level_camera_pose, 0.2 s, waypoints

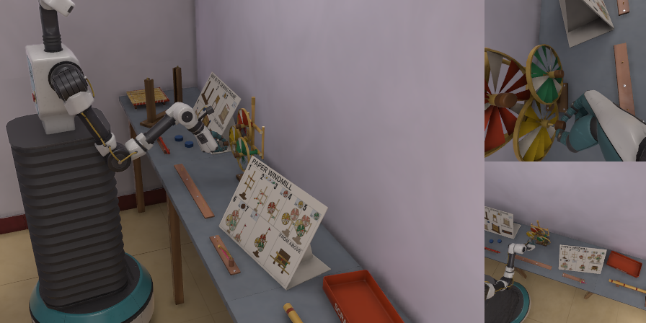R -67 964 1967, 57 45 68, 24 71 -66, 5, tips 16 32 124, 16 60 125, 6 45 63, -10 43 56, -22 42 51. Base. Camera 1917, 0 47 88, 100 -1 0
R483741742557545568524571434005t500500500i500500500m500500500r500500500l500500500 B500500500

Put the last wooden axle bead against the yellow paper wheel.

R483741742557544569525571434000t501511497i502488496
